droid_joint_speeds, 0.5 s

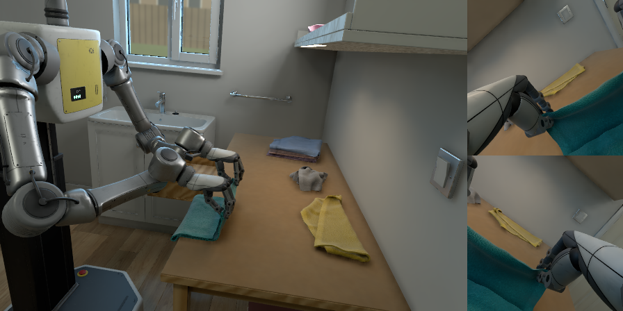R joints 25 34 -57 107 -22 -66 77, 639 -131 894, 45 1 -89, 89 0 45, 0, tips 16 33 134, 24 49 134, 4 48 134, -11 51 132. L joints 17 17 -44 104 -28 -64 60, 638 89 894, 44 0 -90, -90 -1 -44, 1, tips 16 -33 133, 24 -50 134, 3 -50 135, -12 -51 132. Torso joints 797. Base. Camera 735 -962 1363, -10 94 -33, 99 14 8

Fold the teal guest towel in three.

[-0.28, 0.00, -0.05, 0.00, -0.77, 0.14, 0.35, 1.00, 0.001, 0.002, 0.002, 0.000, 0.000, 0.000, 0.000, 0.000, 0.000, 0.000, 0.000, 0.000, -0.32, 0.01, -0.05, 0.00, -0.75, 0.34, 0.39, 1.00, 0.000, 0.000, 0.000, 0.000, 0.000, 0.000, 0.000, 0.000, 0.000, 0.000, 0.000, 0.000, 0.001, 0.000, 0.000, 0.000]
